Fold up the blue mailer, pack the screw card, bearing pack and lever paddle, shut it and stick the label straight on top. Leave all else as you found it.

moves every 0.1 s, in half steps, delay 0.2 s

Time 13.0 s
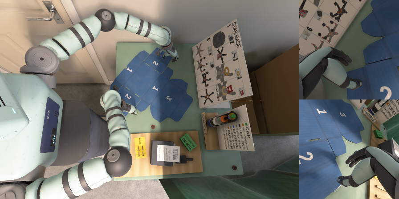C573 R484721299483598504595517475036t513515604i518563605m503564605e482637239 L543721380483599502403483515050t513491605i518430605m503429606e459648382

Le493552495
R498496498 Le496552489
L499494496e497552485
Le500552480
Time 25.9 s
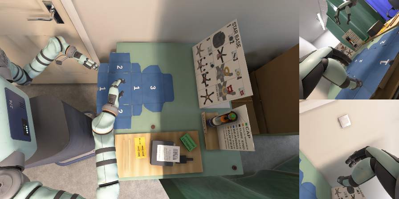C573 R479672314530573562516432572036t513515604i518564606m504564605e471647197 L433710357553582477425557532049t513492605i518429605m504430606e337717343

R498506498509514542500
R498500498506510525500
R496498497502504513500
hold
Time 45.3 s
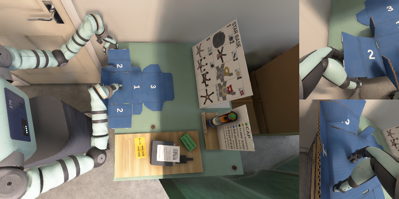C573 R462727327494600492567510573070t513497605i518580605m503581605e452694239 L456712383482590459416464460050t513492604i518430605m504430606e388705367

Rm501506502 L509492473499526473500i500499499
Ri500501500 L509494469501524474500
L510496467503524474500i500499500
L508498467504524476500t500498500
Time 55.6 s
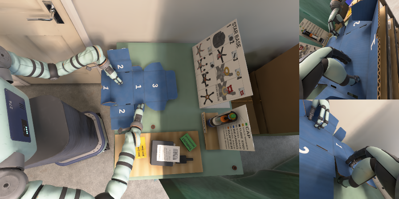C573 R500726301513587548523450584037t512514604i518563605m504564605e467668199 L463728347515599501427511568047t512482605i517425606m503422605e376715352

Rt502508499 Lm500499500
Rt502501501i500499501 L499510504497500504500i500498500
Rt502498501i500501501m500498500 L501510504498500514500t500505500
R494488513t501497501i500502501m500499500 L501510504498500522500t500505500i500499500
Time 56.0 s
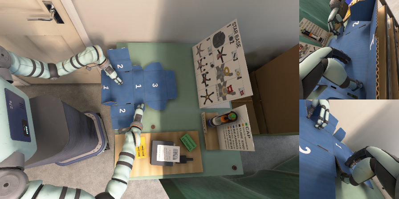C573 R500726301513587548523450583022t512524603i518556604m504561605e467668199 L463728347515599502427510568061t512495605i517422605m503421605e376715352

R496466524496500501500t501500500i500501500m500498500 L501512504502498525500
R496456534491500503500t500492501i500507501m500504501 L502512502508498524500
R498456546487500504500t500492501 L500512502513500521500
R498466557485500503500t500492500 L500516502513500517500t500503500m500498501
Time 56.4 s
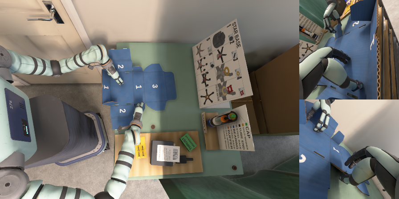C573 R499723303513587547523451584024t513521604i518557605m504559604e466672199 L463728347501600502426499567063t512496605i518420605m503421605e381712356

R499482563485500503500t501496500i500502500m500502500 Li501500500
R501498565483502505500
R499512563481502505500t502501500 L497520504m500497502
R499524555483500503500t501503500 Li500500501
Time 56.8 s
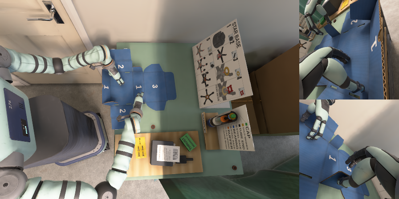C573 R499716315510592538524461589039t512511605i518563606m504563605e468672209 L464727347493600507427490567069t512501605i517420605m503421604e385710358

R501530543485500503500 Lm500496502
R501532531487500504500t501504500
R500532522489500502500t501504499 L498520502506500509500m500495502
R502522513494500501500t501504499 Li500499500
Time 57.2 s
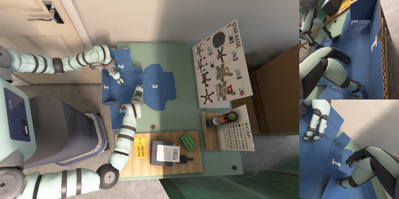C573 R498721326507597525526474593040t513511605i518563606m504563605e469671225 L464727347494600507427491567069t512502605i518420606m504421605e385710358

R501508504t500504499
hold
Rt501505500 Lm500494502
Rt501505500
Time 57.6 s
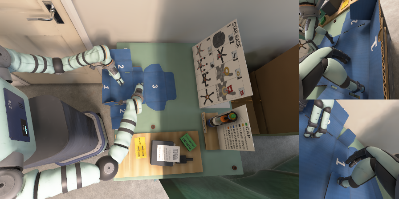C573 R498725329505598520526479594038t513513604i518563606m504563605e468671231 L464727347493600507427490567069t512502605i517420606m503421605e385710358

Rt501506500 Li501499499m500493501
hold
R503504496496494499500t500506500i500494500m500495500
R506496487487484502500 L497520504i501499500m500492502
R508488479483476503500t499504500i500494500m500495500
R508480477484472501500t499503501i500494500m500495500 Lm500492502
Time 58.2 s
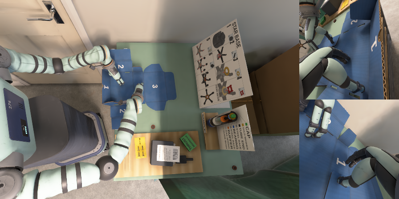C573 R498726328505598518524481595035t514515604i518562606m504563605e469671231 L464727347493600507427490567069t512502605i518420605m503421604e385710358

R506480475482472501500t500503501i500494500m500495500 L498510500i500499500m500491502
R506480475481474503500t500504500i500494500m500495500 L498492498e512496500
R505482472485478503500t500506500i500494500m500495500 L503482482505498507500m500491502e519494493
R502482466489486502500t500506500i500494500m500495500 L512486455503496505500i500501500e524496482
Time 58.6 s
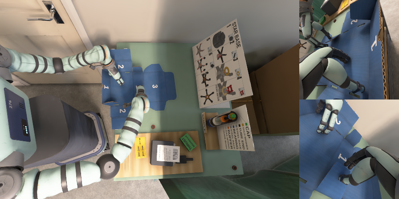C573 R500723323502600505505495600023t513520605i518554606m504556605e470666233 L464727347493599508427490567070t512502605i518419605m504420605e385710358

R499482459494492499500i500494500m500495500 L513494448502496502500m500504499e521498475
R499484457t500505500i500493500m500495500 L510506457500496500500m500507499e511500484
R500488465t500506500m500495500 L505516472e502498502
Rt500506500i500496499m500495500 L502526490m500503499e496498510
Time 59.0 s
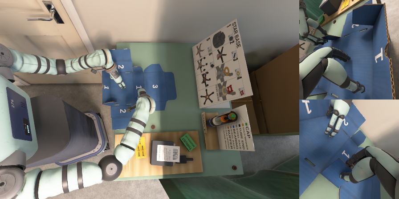C573 R501719316500600497493503600011t513526605i518547606m504550605e472663230 L466726340490599509426486566073t512502605i518419605m504413607e389710355

Rt500506500m500495500 L498528500500500502500
R500500502t500504499i500496499m500499500
R502500500t501510496i499492497m500498498 L502500500500500500500i499500501
Rt502516493i498487495m500496497
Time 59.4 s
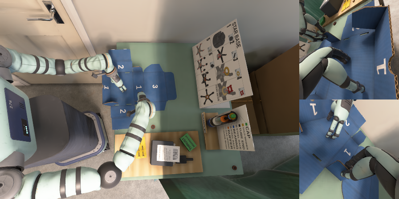C573 R501718311501600497492503600001t513530605i518543606m504544606e472662226 L467727336492599508424489565069t512502605i518420605m503421604e388710355

Rt502517492i498487494 Lm501498501
Rt502517493i499486494m500495498
hold
Rm500496498
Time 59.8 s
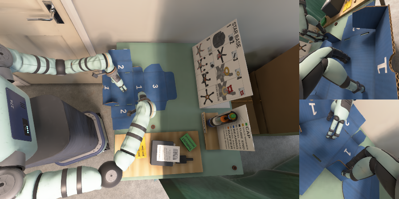C573 R501718311500600496492504600000t512532604i517542605m503543605e472662226 L468727336493600507424490565070t512502605i517419606m504420605e388710355

Rt502518493i497488494
L498504502501500504500m499499501
L498508502505500507500
R500498500 L498512502505498507500m499499501
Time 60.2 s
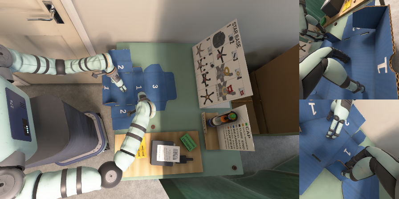C573 R501718311500600497492504600000t513531604i517541605m503543604e472662226 L468727336493599507424490565070t512502605i517420606m504420605e388710355

L502516502i501500499
R498498500500502500500 L500518502
R492498499500504500500 L493518505503502505500
R488498498500504500500 L489518506503504505500m499497502
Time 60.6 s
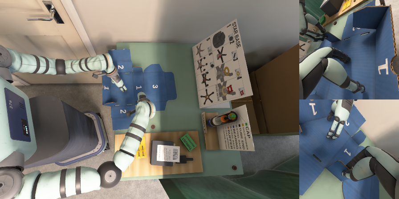C573 R501718311501600497493503600000t512532604i514542605m503543605e472663226 L468727336491599508424488564069t512502605i517421605m504421605e390709355

R484500497500504500500 L487516506503504507500i501499500
R482500497500504502500 L485516505503504507500
R482500497500504502500 L485516505505506507500
R486502500 L489516506
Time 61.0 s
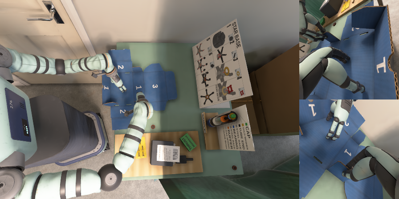C573 R499718311501600497496503600000t511532604i514542605m503543604e472662224 L467727336492599508426489566071t512502605i518419605m503418604e388710356

R492502501500502500500
L493516505m501501503
hold
Lm502502503
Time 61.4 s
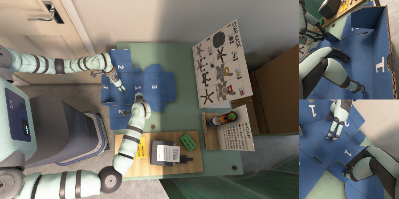C573 R497718310500600497498503600000t510532604i514542605m503543604e473662222 L466727336493599508427489567072t512502605i518419605m502417604e387710357

R488496498499498496500 L495518505m502503503
R479486494498496487500 L495520503
R470484497499498484500i502486494m501497499 L493522503m502504503
R463488502497504483500
R459492503496508487500 Lm501503503
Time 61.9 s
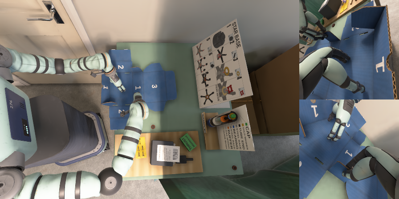C573 R496717310505600496497504600000t511532604i514542605m503543604e473660220 L466727336493599508427490567071t512502605i518419605m503417605e387710357

R458496507496510489500 L495520507m500501503
R460502509495516491500 Lm499499503
R461510513495522493500 Lm499496503
R465516514497526495500 Lm499495503
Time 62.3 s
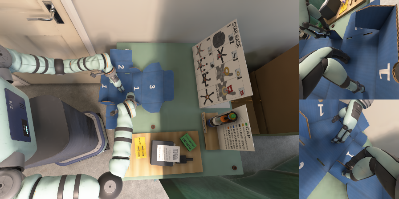C573 R488716310516598494503506600000t512532604i517542605m504543605e474658218 L465727336493599508427489568068t512502605i518419605m506424605e387710357

R471520515501530496500 Lm498494503
R479522515503532496500 Lm498493502
R485522514507534497500t506517493i499486494 Lm498492502
R490522512510532500500 Lm497492502
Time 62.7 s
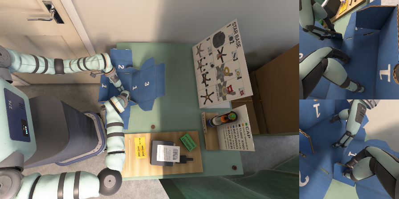C573 R482717312520597489523506597000t511532604i517542605m504543605e473659222 L465727336493599508427489568068t512502605i518419605m506424605e387710357

R494520511510530500500 Lm497491502
R497524508508524499500 Lm496491502
R499532504
R502538500t507517493i498487494m500497498 Lm495490501
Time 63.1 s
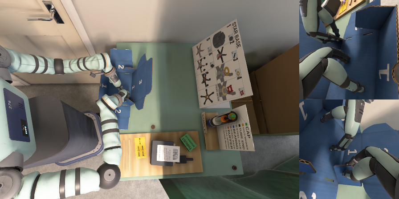C573 R479720315519598490546500589000t511532604i519542606m504543605e471665226 L465727336493599508427489568069t512502605i518419605m505423605e387710357

R506540499e494516501 Lm495490501
R509540497e494514501 Lm495490501
R509538495t500517494i501486494m499500500
R505534497 Lm495490501
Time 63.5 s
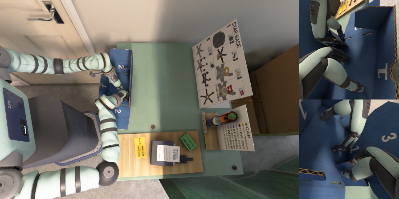C573 R478725316519598492550498586000t516532604i515542605m504541604e470669227 L464727336493599508427489568070t512502605i518419605m504421605e387710357

Rt497517493m500501501
R504520499i499487494m501498499 Lm495489501
Lm495488501
hold
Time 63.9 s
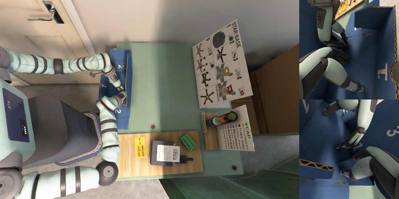C573 R479728315519598492550497586000t518532604i519542605m503541604e469671227 L465727336493599508428489568069t512502605i518419605m504421605e387710357

Lm495488501
Lm495487501
L501500508501496504500t500505500i500495501m495481500
L496464510500490502500t501509498i500493499m495476498
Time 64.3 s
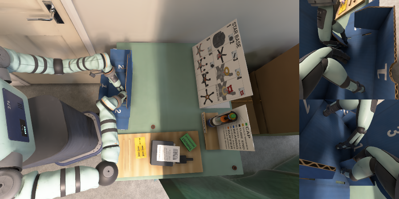C573 R479728315519598492550497587000t517533604i515543605m504541604e469671227 L464727336493599508428489568070t512502605i518419605m503421605e387710357

L495430507496484499500i500493499m497481496e509488516
L490412508495484495500m503502500e511484520
L488424520495480493500m505510502e505484527
L491452541497470495500m504512502e493492527
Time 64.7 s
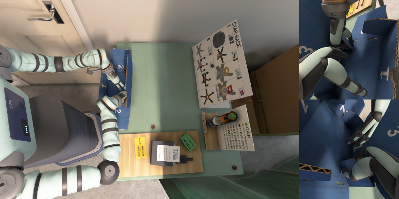C573 R479728316518598492550498587000t517533604i515542605m504541603e469670227 L463714338495600505421493561081t513510603i518411604m499398603e388708360

L496476558498464498500e486496522
L497488562498464498500e483498515
L497490562500464498500e481498513
L497490560500464498500e486498512
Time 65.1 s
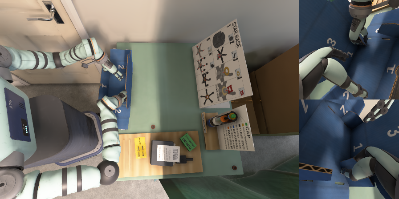C573 R479728316519598492550497587000t517533603i515543605m504541603e469671227 L461707349497600501408497539081t513511603i518410604m503410605e385707365

L499492563500464498500e488500510
L499492563500464498500e488500510
L497492562500464498500e490498510
L497492560500466498500e492498509
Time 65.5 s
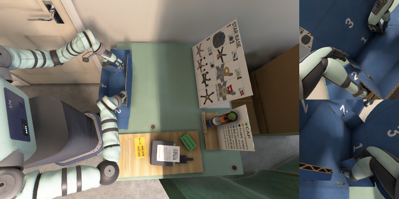C573 R479728316519598492550497587000t517533603i515543605m504541603e469671227 L461706362498600500401498516081t513511603i518410604m503410605e383706367

L496492558498466498500e492498509
L490494555494464499500e489500506
L485498550490466498500
L480500545486468498500
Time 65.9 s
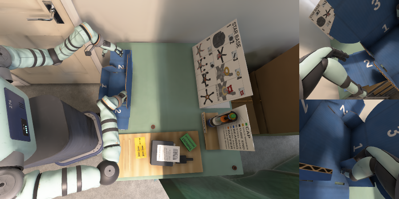C573 R479728316519598492550497587000t517533603i515543605m504541603e469671227 L459704377500600497401500485081t513511603i518410604m503410605e380706370

L478500543484468497500
L478502543484468499500
L482520531484474499500
L489550516485482495500
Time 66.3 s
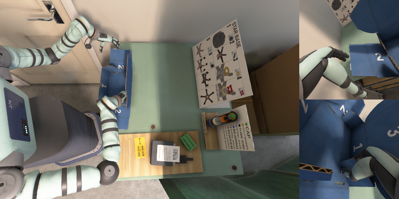C573 R479728316519598492550497587000t517533603i515543605m504541603e469671227 L455704385504599487407499464081t513511603i518410604m503410605e377706371

L493572505487490496500e470530460
L496578497487494496500
L496558489489498494500
L496520479493504495500
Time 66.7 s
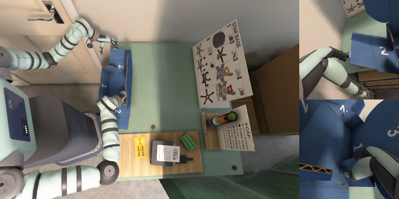C573 R479728316519598492550497587000t517533603i515543605m504541603e469671227 L453719388509596474412496452081t513511603i518410604m503410605e370712364

L497484473497510493500
L497460469499514494500
L497446469499516494500
L497444469499516494500
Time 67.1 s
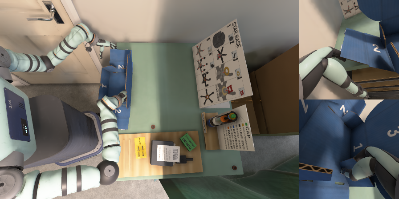C573 R479728316519598492550497587000t517533603i515543605m504541603e469671227 L452717383512595470409499458081t513511603i518410604m503410605e367713363

L496452463499520492500
L496462455500528488500e500500500
L495472448502530486500e497504491
L495480446504530487500i500501500e496506489
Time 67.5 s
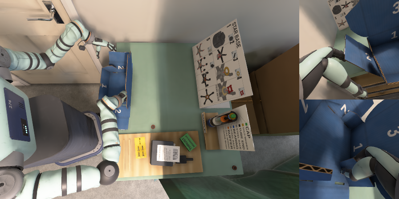C573 R479728316519598492550497587000t517533603i515543605m504541603e469670227 L451707375514594468404506474081t513511603i518410604m503410605e367712365

L498486441508528489500e497508483
L502496431514524490500i502501501e498512475
L505502438513518494500i506501501e500512476
L507504463508512499500
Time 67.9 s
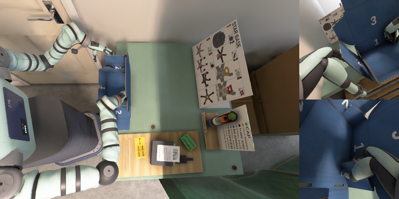C573 R479727316520598492550497587000t516531604i515540605m504539603e469670226 L449704365517594471402515490081t513511603i513410603m503410605e366713363

Li506501501
L509506494
L509504494i505501500
Li506501500
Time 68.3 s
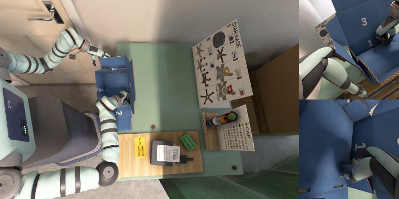C573 R479727315520598492550497587000t515528605i515538604m504537602e470670226 L449704360518595473402518496081t513511603i516411604m503410605e366714360

hold
hold
hold
hold
Li506500500
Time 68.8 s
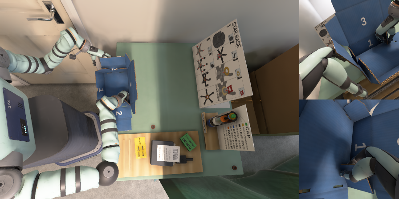C573 R479727315520598492550497587000t515528605i515538604m504537602e470670226 L449704360518595473402518496081t513511603i517413604m503410605e366715359

Li506501500
L510502500i505502500
L510502514503498505500i505502501
L510500526503494507500i504503501
L508498534503494509500i503504502
L507494540503492509500i501502501
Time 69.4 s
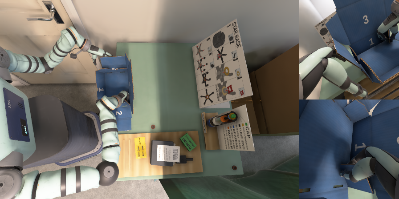C573 R479727316519598492550497587000t515528605i515538604m504538602e470670226 L449705363517595474401516494081t513511603i520416605m503410605e366714360

L508486548504490513500i501502500e518478538
L510474548508492514500e527468545
L515454541517498509500i500499499e532460550
L523450518524506500500i497495499e536468537
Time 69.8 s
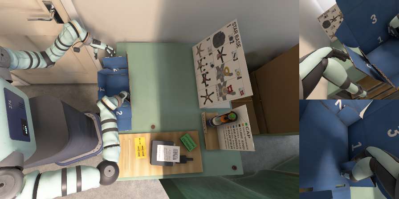C573 R479728316519598491550498587000t514530604i515540605m504540603e469670227 L451703372511597477401508488081t513511603i521420606m503410605e368710367

L533466486526514490500i496492499e534490502
L532484471521514487500i497493499e525504482
L518492481
L505498495502502498500
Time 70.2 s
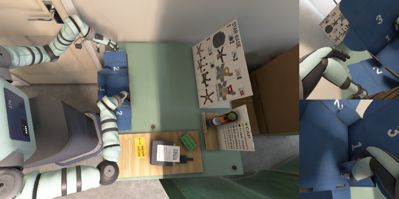C573 R479728316518598491550498587000t514530604i515540605m504540603e469670227 L456694374512599493401512496081t513511603i519413605m503410605e376704374

hold
hold
hold
hold
hold
